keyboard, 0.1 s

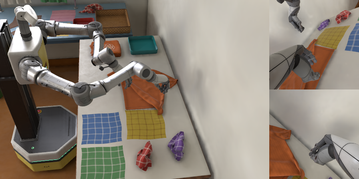R 184 1118 1218, 13 99 4, 94 -14 30, 0, tips 19 52 131, 27 57 136, 6 47 131, -11 55 131. L -55 1199 1343, 3 100 -1, -92 3 38, 34, tips 14 -25 134, 25 -76 136, 7 -76 135, -11 -76 131. Base. Camera 1288, 1 68 74, 100 -2 0

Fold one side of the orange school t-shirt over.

R> thumb -1 -8 3 index 1 5 2 middle 0 2 1 L> d1 s3 x1
